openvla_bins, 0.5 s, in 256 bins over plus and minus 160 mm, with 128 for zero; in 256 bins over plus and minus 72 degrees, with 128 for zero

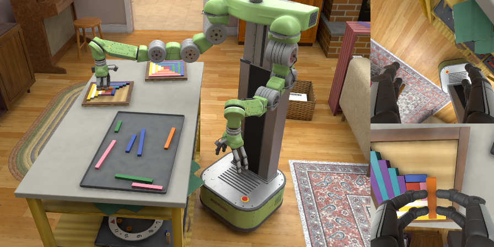R -449 -194 2019, 2 82 57, 1 57 -82, 12, tips 18 -15 130, 18 14 130, -18 14 130, -18 -14 130. L 197 156 1554, 2 83 56, -55 -46 70, 126, tips 18 74 147, 18 -74 147, -18 -74 147, -18 74 147. Base. Camera 1848, -2 -82 -57

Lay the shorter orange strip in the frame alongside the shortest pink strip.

130 151 143 128 128 128 0 128 128 128 128 128 128 128 128 128 128 128 128 128 128 128 128 128 128 255 128 128 128 128 128 128 128 128 128 128 128 128 128 128 128
